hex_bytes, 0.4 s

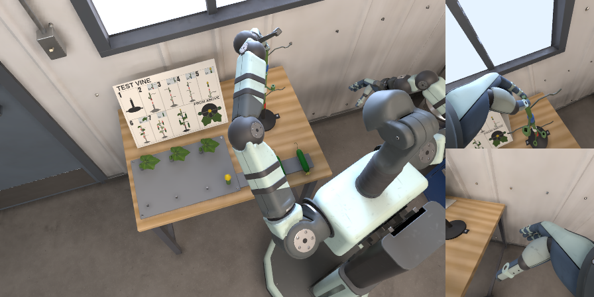R 437 1185 824, -63 76 -18, -2 22 98, 81, tips 13 -10 103, 18 89 104, 3 90 105, -11 90 102. L 81 901 841, 53 83 16, 35 -5 -94, 0, tips 13 -32 104, 14 -47 105, 6 -37 55, -8 -32 51. Base. Camera 2091, -6 89 46, 100 7 0

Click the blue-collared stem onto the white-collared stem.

8008008008008008000008008008008008008008008008008008008007C57FC84E800800800FFF800800800800800800800800800800800800800800800
